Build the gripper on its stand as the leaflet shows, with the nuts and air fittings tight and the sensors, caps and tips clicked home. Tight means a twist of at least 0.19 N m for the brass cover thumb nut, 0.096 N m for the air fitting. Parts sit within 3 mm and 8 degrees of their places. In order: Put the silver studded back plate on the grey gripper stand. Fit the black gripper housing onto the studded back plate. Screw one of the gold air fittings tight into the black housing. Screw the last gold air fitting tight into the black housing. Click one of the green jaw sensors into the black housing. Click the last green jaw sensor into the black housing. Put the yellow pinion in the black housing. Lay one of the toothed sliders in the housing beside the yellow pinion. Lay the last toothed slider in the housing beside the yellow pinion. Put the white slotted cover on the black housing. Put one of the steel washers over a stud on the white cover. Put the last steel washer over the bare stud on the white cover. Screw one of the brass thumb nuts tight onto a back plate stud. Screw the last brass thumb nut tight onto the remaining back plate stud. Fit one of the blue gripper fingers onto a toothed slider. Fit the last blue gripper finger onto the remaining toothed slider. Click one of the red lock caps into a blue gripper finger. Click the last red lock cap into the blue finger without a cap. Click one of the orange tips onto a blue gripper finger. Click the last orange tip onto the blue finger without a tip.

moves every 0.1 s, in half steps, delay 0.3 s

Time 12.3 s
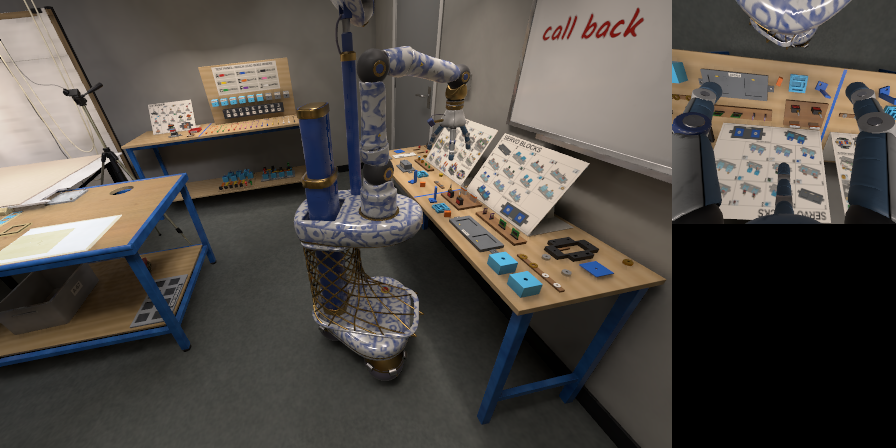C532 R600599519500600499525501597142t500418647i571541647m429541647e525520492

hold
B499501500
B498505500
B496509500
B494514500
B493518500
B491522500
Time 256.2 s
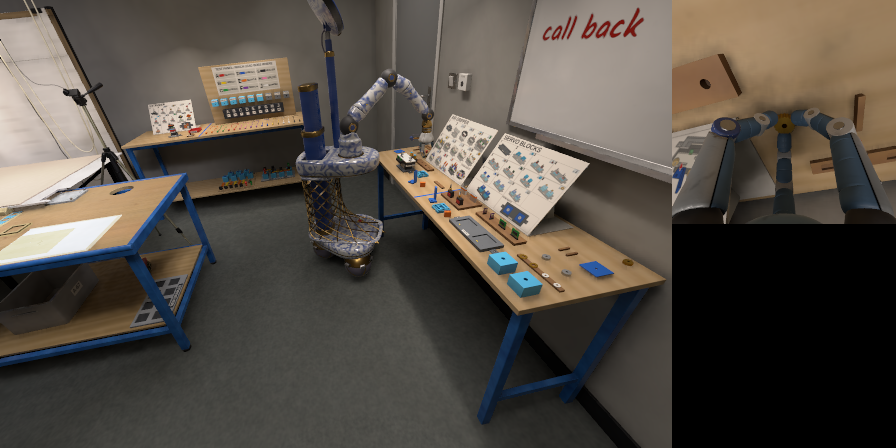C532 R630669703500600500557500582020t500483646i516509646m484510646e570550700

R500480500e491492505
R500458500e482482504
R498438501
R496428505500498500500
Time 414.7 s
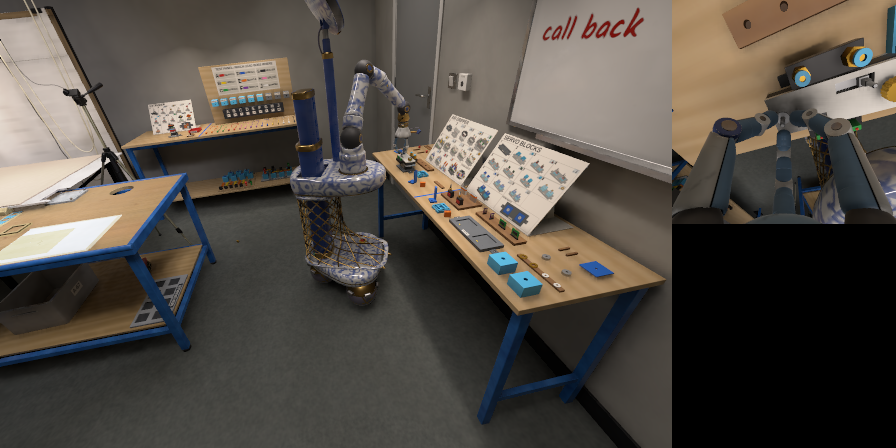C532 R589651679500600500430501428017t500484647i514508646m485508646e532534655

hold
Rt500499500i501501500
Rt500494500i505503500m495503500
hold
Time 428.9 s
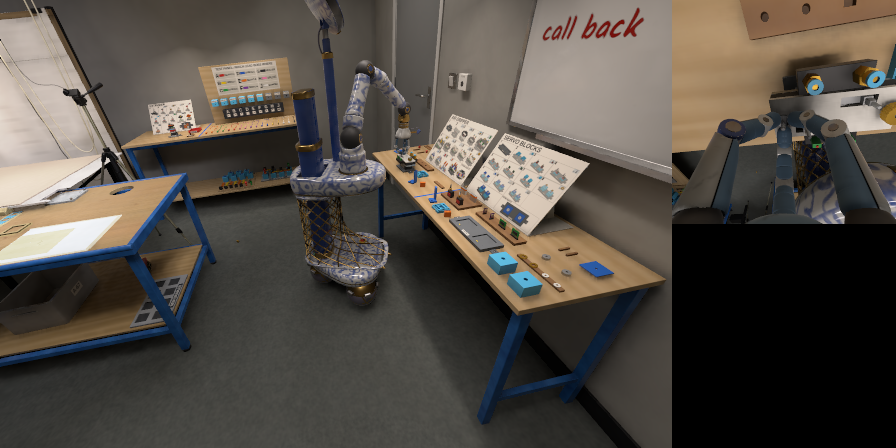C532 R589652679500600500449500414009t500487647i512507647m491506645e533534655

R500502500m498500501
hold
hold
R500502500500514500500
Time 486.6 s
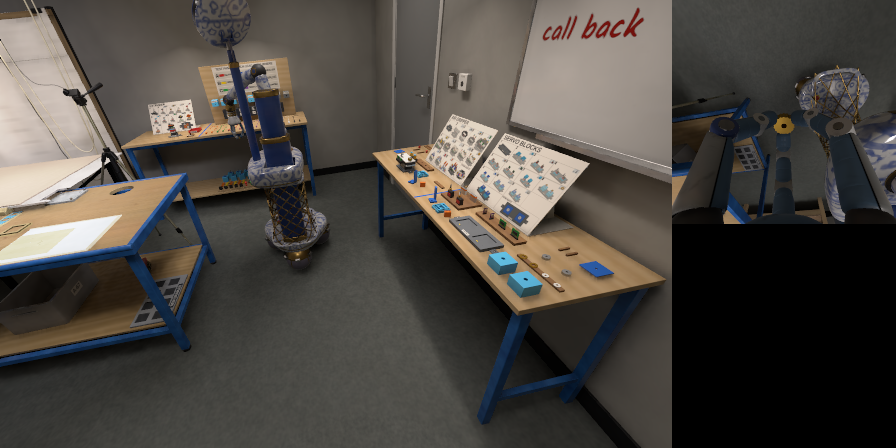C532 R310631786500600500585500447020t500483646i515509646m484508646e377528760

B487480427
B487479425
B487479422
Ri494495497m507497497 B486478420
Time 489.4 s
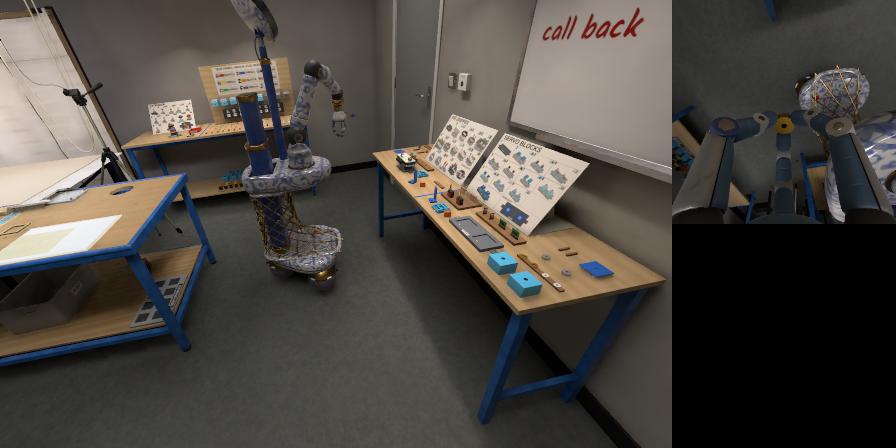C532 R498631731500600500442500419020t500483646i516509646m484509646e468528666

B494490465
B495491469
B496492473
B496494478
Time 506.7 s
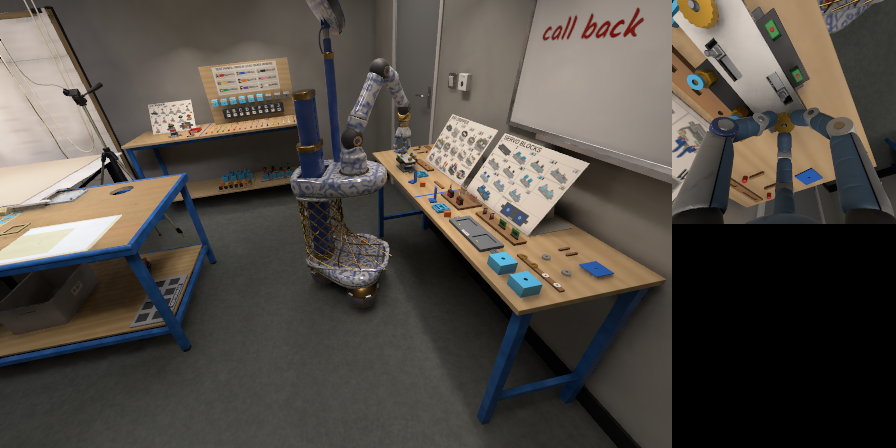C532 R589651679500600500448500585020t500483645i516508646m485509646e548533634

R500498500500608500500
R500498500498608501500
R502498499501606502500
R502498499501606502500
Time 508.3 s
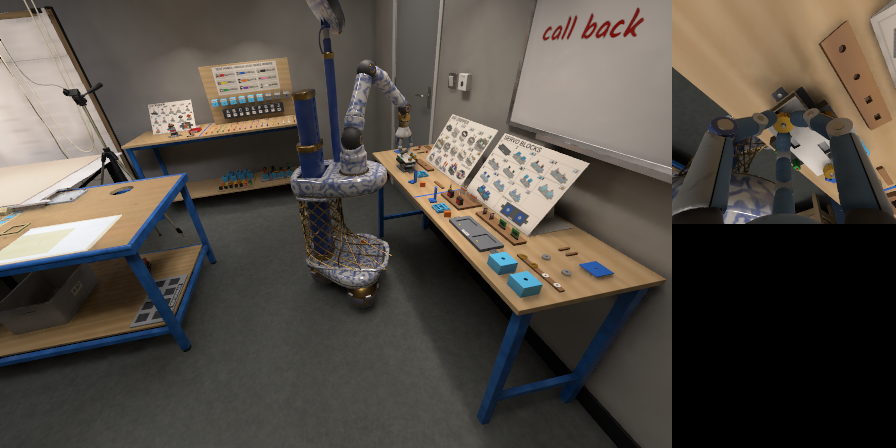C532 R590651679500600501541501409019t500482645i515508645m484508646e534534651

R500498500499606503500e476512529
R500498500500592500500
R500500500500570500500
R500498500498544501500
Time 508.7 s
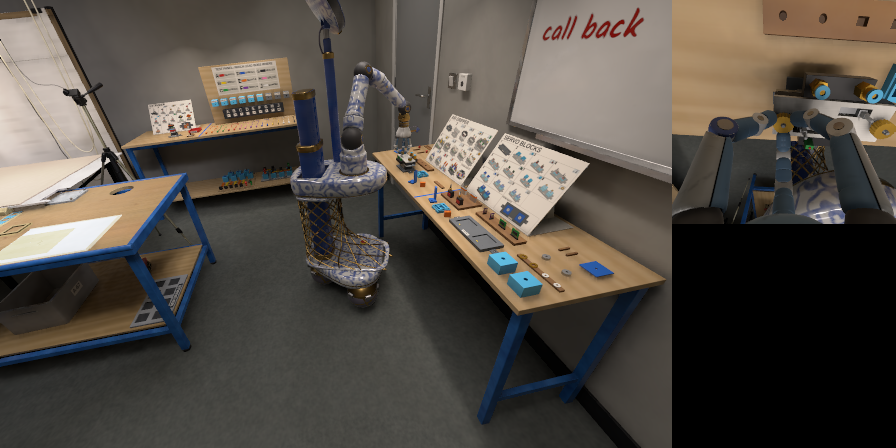C532 R590651679499600500462500408019t500482645i514508645m484508646e531536656

hold
Rt500504499i495498498m505496497
R500500500500500500500
hold
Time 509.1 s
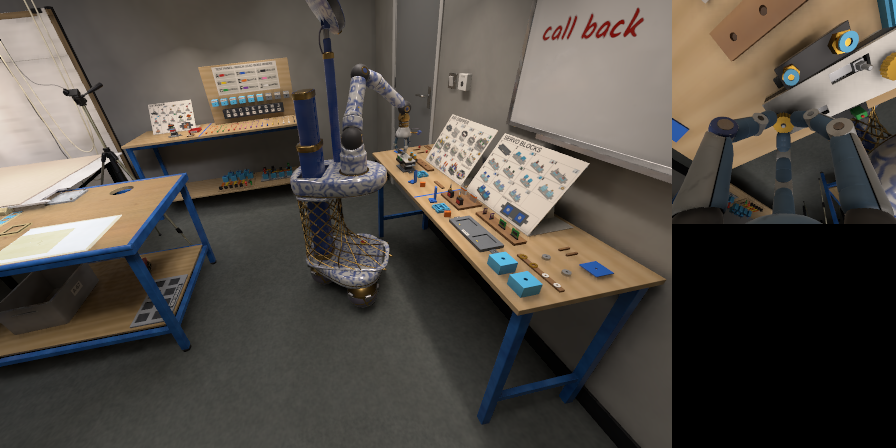C532 R590651679500600500419500441019t500482645i514509645m484508646e527538660

Rt500504498
hold
Rt500502499i497499499m503498499
Rt500500501i499500500m500500501
Rt500499500i501500500m499500500
Rt500498500i501501500m499501500
Rm499501499
Ri501501500
R499494498500490500500
R499488498502474499500m499500500
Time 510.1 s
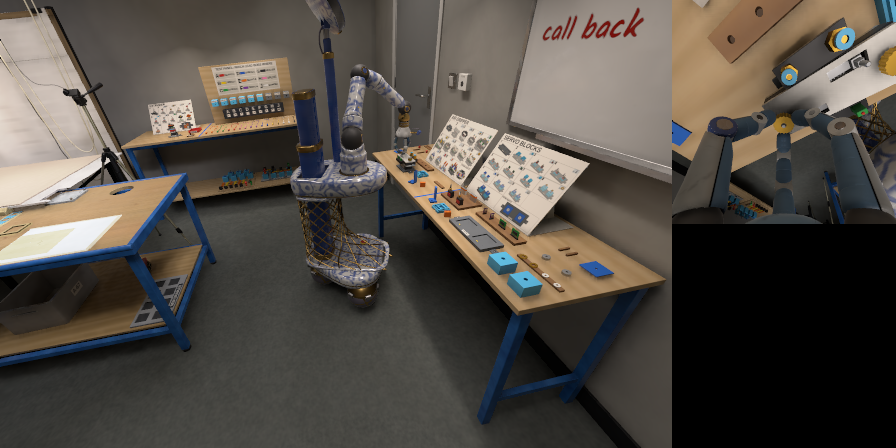C532 R590651679500600500418500442024t500480646i516510646m483510647e527538661

R502488499502446499500t500499500i501500500
R502494499499416498500i502501500m499501500
R500498500499398498500
R500498500501390497500m499501501
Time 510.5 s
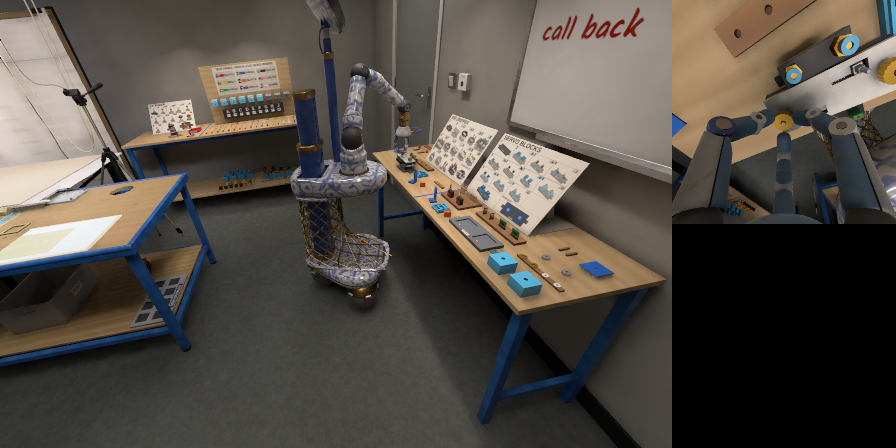C532 R589649679500600500428500431025t500480646i517510646m482510646e527537659

R500498500502388499500t500499501i501500501
R500498500502390499500
R500500500502390499500
R500500500499388498500
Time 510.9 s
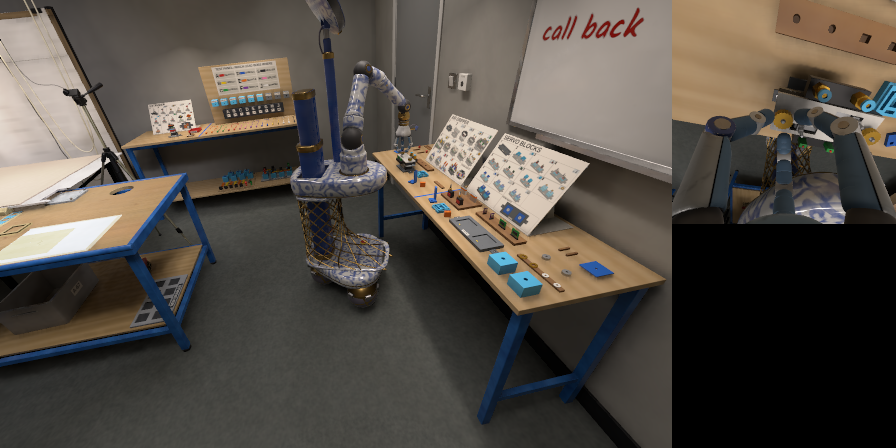C532 R589649679500600500498500400028t500479646i519511646m481511646e531535654

R500498500499388498500
R500498500502390499500
R500500500502390499500
R500500500499388498500
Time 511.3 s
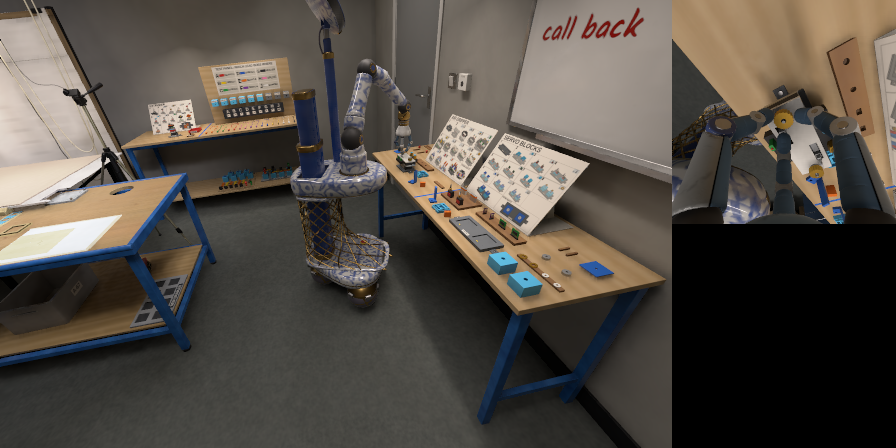C532 R589649679500600500574500433029t500478647i520511647m480511647e535533648

R500500500499388498500e512500488
R500498500500390500500
R500498500500390500500
R500500500500388500500
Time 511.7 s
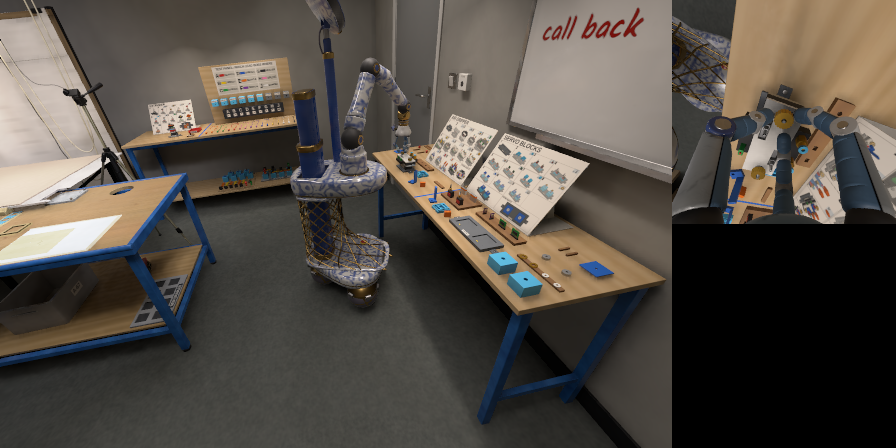C532 R589649679500600500599500512029t500478647i519511647m480511647e538532644

R500500500499388498500
R500500500499388498500
R500500500500388500500
R500500500500388500500
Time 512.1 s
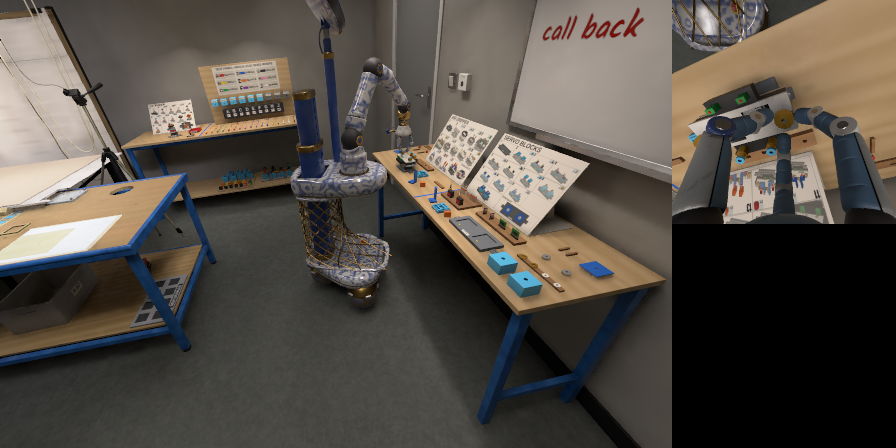C532 R589649679500600500556500583029t500478647i519511647m480511647e541532640

R500500500499390498500
R499500498499390498500
R500500500500388500500
R500500500500388500500e513502487
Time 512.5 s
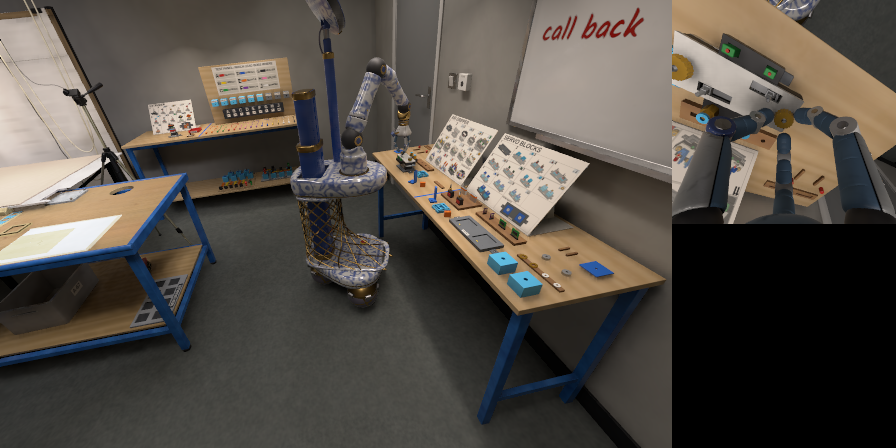C532 R589649679500600500475500597029t500478647i519511647m480511647e545532636

R500500500500390500500
R500500500500388500500
R502500499499388498500
R500500500501390497500
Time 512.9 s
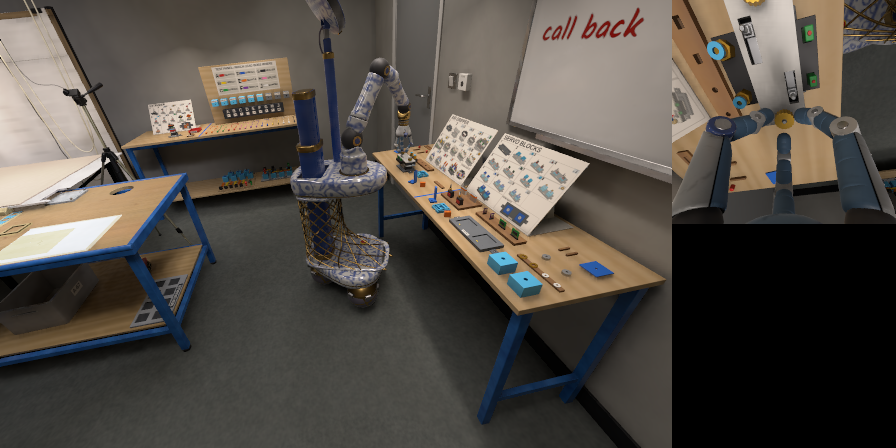C532 R589649679500600500410500545029t500478647i519511647m480511647e549532633

R498502501500396500500
R499504498500406500500
R502508499500428500500t500506500i495497500m505497500
R500508500500460500500t500505498i495497498m505497498
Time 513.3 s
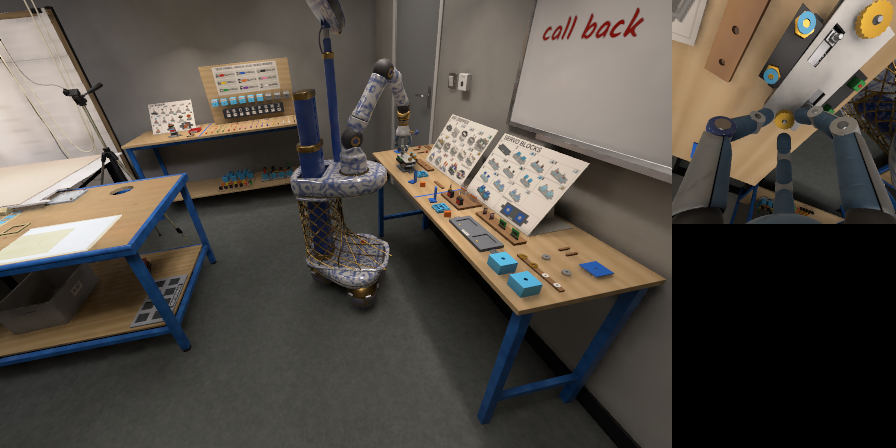C532 R589649679500600500407500462029t500478647i519511647m480511647e553534628

R500506500500482500500t500503500i498499500m502499500
Rt500502499i498499499m503499499
Rt500505498i494497497m507496497
Rt500508496i490494495m510494495
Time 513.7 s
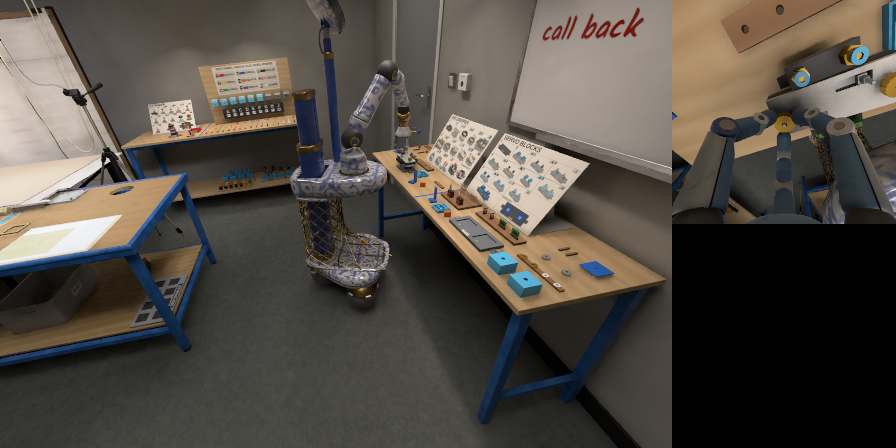C532 R589651680500600500433500426022t500482646i516509646m483510647e557535626

Rt500506498i492496497m508495497
hold
Rm507495497
R500500500500512500500t500506497m508495496
R500500500500534500500i492496496
R500500500500562500500
R500500500500588500500
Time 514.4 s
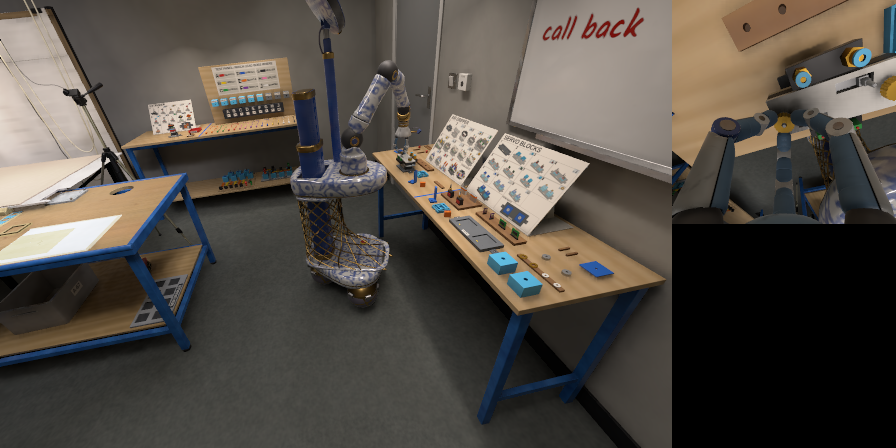C532 R589651680500600500434500425020t500483646i516509646m484509647e557536626

R500498500500602500500t500507497i491495496m509494495
R500498500501606502500t500508497i490495495m510494495
R500500500501606502500
R500500500500606500500i489495495
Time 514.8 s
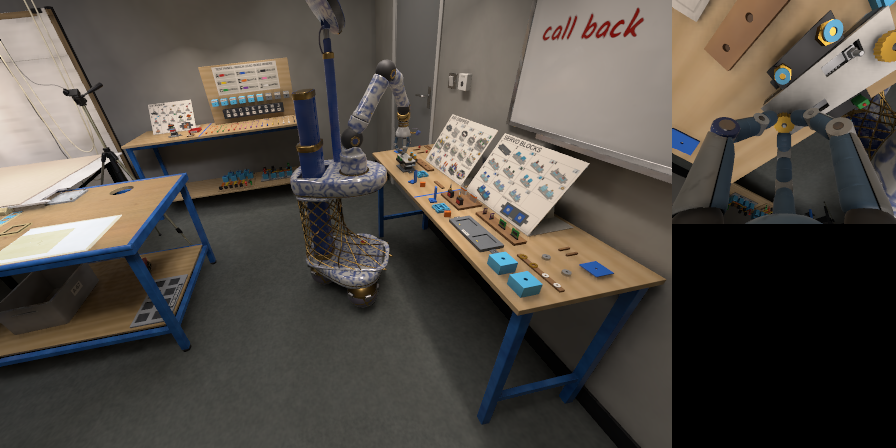C532 R589651679500600500408500461020t500483646i515508646m485509646e554535628

R500498500500606500500m510493495
R500498500500606500500
R500500500501606502500
R500500500501608502500
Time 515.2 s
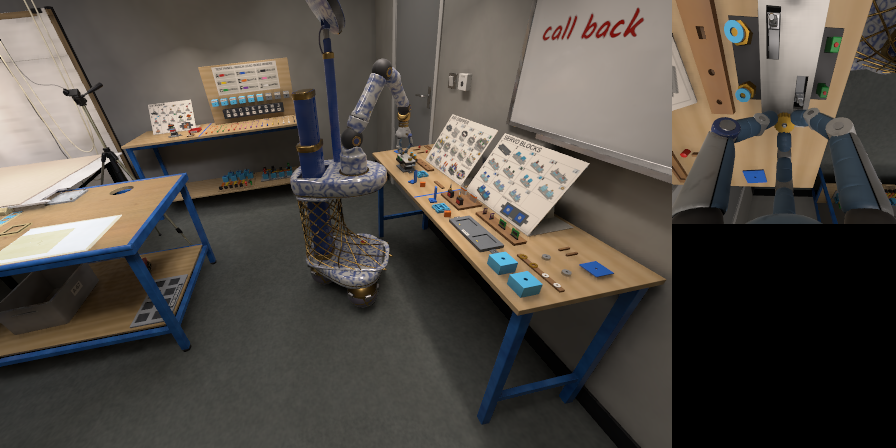C532 R589651679500600500408500540019t500483646i516508646m485509646e551533632

R500498500500606500500
R500498500500606500500e479498523
R500498500501606502500
R500498500501606502500
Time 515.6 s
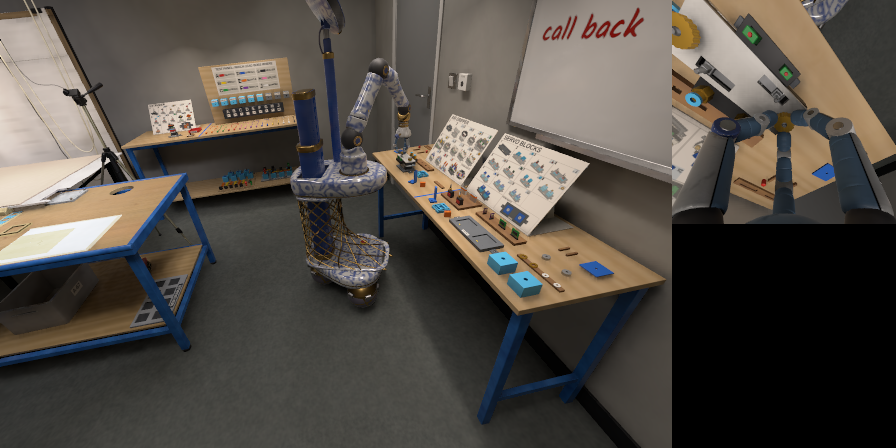C532 R589651679500600500466500594019t500483646i516508646m485509646e547533635

R502500499501608502500
R500500500501606502500
R500498500499606503500
R500498500498606501500
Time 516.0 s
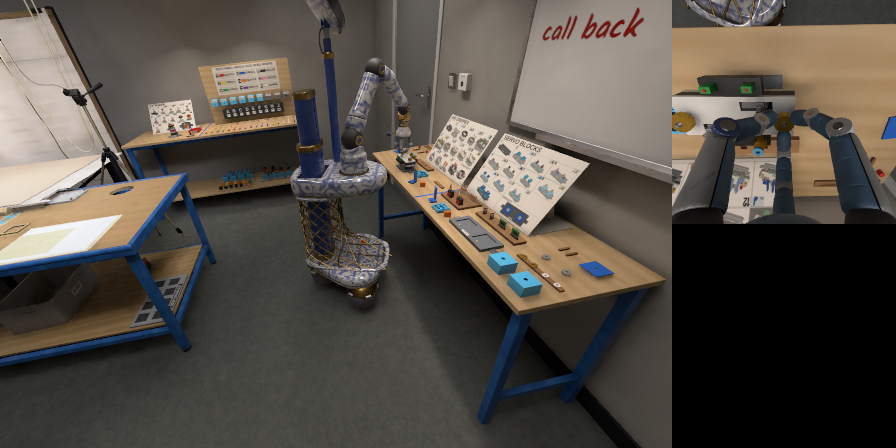C532 R589651679500600500545500589019t500483646i515508646m485509646e543532640

R500500500500606500500e479502523
R502500499500608500500
R502500499501608502500
R502500499501606502500
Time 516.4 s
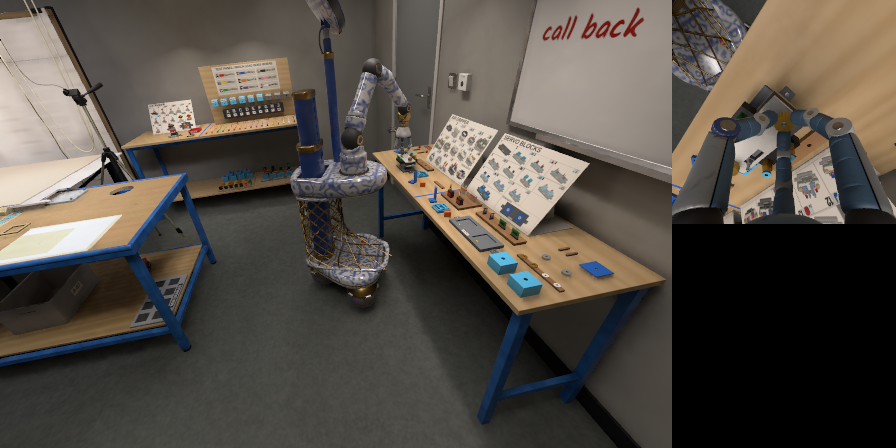C532 R589651679500600500596500528019t500483646i515508646m485509646e540533643

R499500498498606501500
R499500498498606501500
R499500498501606502500
R499500498501606502500i491495495m509494495e478508525
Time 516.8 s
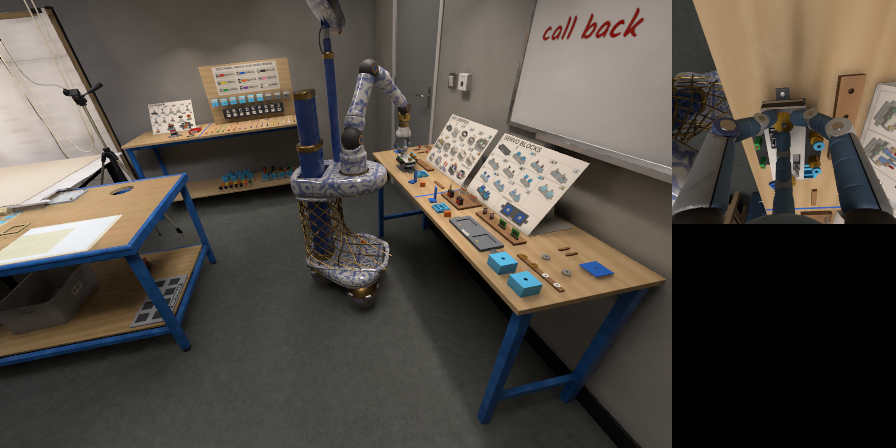C532 R589651679500600501586500449019t500482647i515508646m484508646e537533648

R500500500498606501500
R500500500498606501500
R501500497499606503500
R499500498499606503500
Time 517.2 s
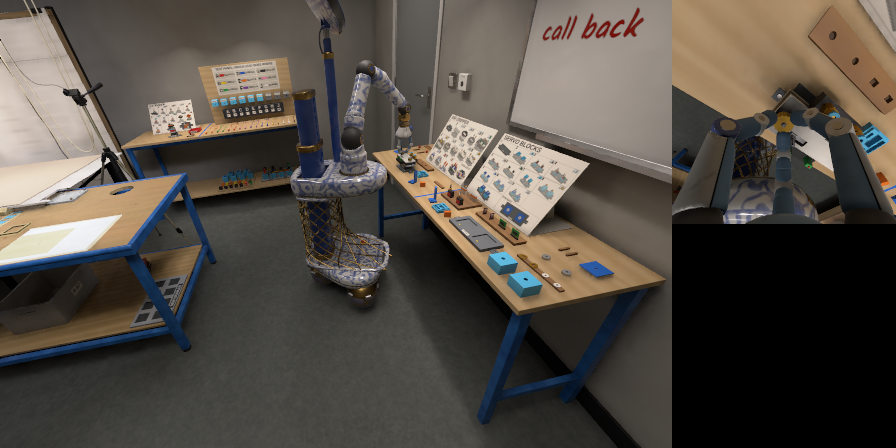C532 R589651679500600501522501402019t500482647i515508646m485508646e533535653

R500500500498592501500
R500500500498570501500
R500500500500544500500
R501500497500518500500
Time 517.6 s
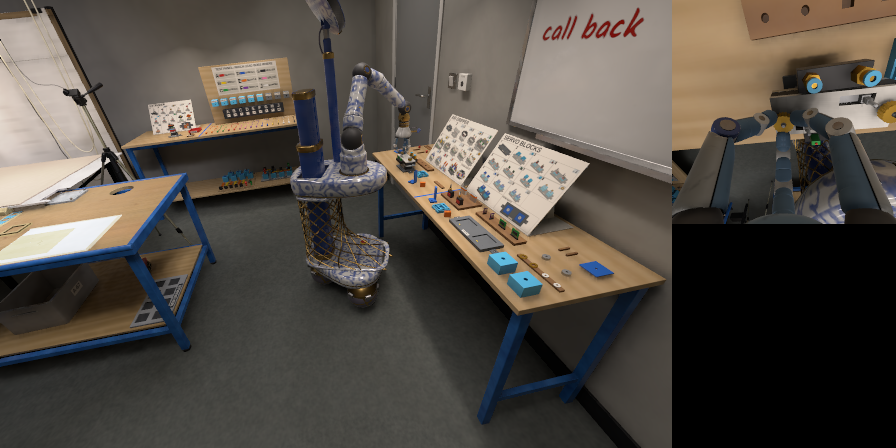C532 R589651679500600500444500417019t500482647i515508646m484508646e529537658

hold
hold
R500498500t500507497i494496497m508496496
Rt500502499i498499499m503499499
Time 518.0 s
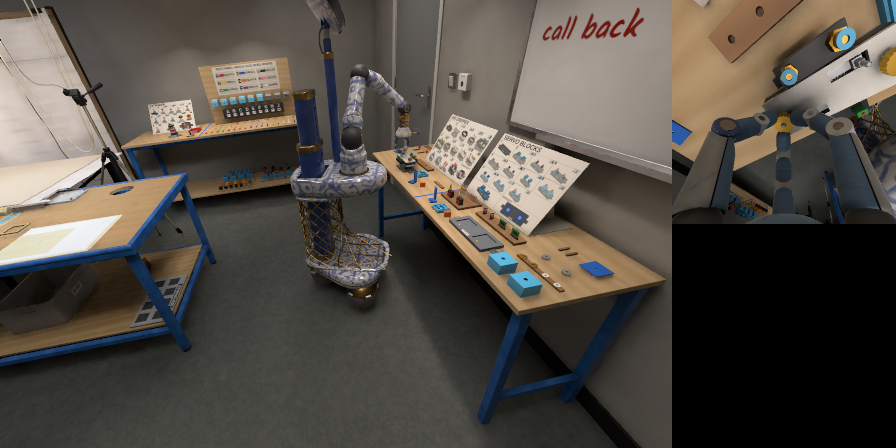C532 R589651679500600500418500442019t500482647i515508646m484508646e527538661

R500500500500500500500t500499500i501500500m499500500
Rt500498500i501500500m499500500
Rt500498500i501501500m498501500
Rt500498500i502501500m498501500
Rt500498500
Rm499501500
R499498498500498500500t500499500i501501500
R499492498500484500500m500501500
